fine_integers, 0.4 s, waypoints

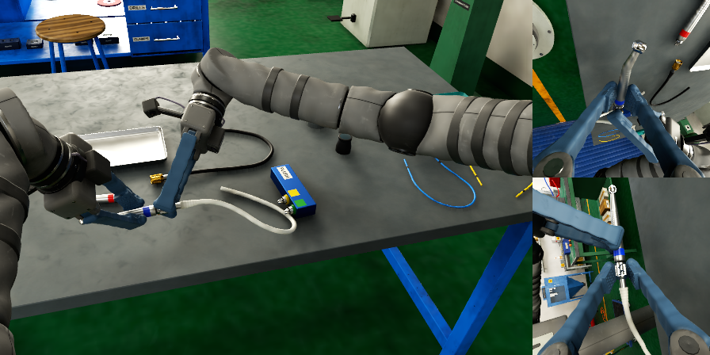R 628 -50 99, -27 83 -49, 41 -36 -84, 16. L 655 -5 101, -3 -55 -84, 75 -57 34, 14. Camera 206 290 588, 44 -64 -63, -80 -60 4
62834,-5010,9925,-19859,-6115,228,1646,65518,-490,10149,23813,10563,-3565,1354

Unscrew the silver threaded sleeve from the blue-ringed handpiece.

62805,-5012,10106,-21359,-7543,-1164,50,65512,-516,10137,23816,10564,-3561,0
